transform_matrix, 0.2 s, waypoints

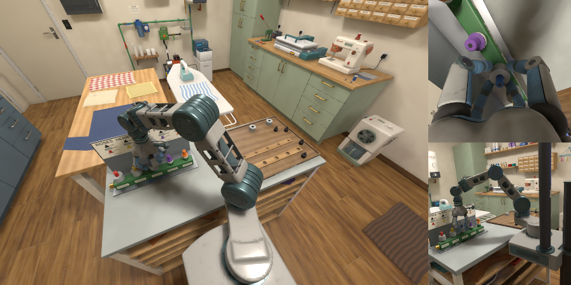R 541 224 100, 0 0 -100, -27 96 0, 46, tips 0 -33 157, 33 0 158, 0 33 157, -33 0 158. Base. Head -23 46. Camera 14 132 704, 64 -27 -72, -39 -92 0
matrix: -0.963 -0.270 -0.001 0.541 -0.270 0.963 0.003 0.224 0.000 0.003 -1.000 0.100; gripper: 0.046; thumb: 0.000 -0.033 0.157; index: 0.033 0.000 0.158; middle: 0.000 0.033 0.157; ring: -0.033 0.000 0.158
base: 0.000 0.000 0.000
head: -0.401 0.799

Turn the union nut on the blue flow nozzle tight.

matrix: -0.718 -0.696 -0.002 0.541 -0.696 0.718 0.002 0.224 0.000 0.003 -1.000 0.100; thumb: 0.000 -0.032 0.157; middle: 0.000 0.032 0.157; ring: -0.032 0.000 0.158
